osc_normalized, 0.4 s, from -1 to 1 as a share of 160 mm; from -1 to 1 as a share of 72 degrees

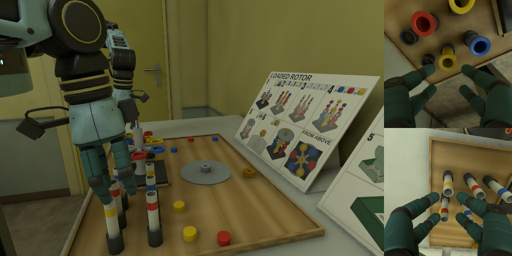R 393 -324 129, 14 2 -99, -13 99 0, 24, tips 19 -20 131, 19 20 131, -19 20 131, -19 -20 131. L 359 108 103, -12 7 -99, -49 -87 0, 37, tips 19 27 131, 19 -27 131, -19 -26 131, -19 26 131. Base. Camera 449 -638 301, 19 94 -28, 98 -21 -3

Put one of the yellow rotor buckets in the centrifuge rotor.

[0.000, 0.000, 0.000, 0.000, 0.000, 0.000, 0.57, 0.000, 0.000, 0.000, 0.000, 0.000, 0.000, 0.000, 0.000, 0.000, 0.000, 0.000, 0.000, 0.011, 0.000, -0.061, 0.001, 0.001, 0.014, 0.33, 0.000, 0.000, 0.000, 0.000, 0.000, 0.000, 0.000, 0.000, 0.000, 0.000, 0.000, 0.000, 0.000, 0.000, 0.000]
